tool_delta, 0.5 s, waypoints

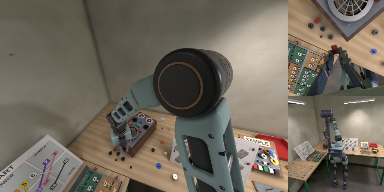R -120 595 297, 0 100 1, 91 0 42, 15. Base. Head 17 35. Camera 1576, 0 57 82, 100 0 0

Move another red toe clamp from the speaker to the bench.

R485486600501500453495 B500500500
